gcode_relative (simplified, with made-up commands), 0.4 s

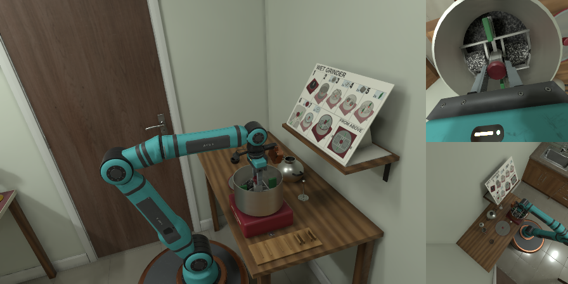R 368 99 209, 0 0 -100, -36 93 0, 37. Camera 385 -924 926, -16 88 -45, 99 12 -12

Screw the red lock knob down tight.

G91 G1 X0.0 Y0.1 Z-0.3 A0.0 B0.0 C-47.3 S33.2
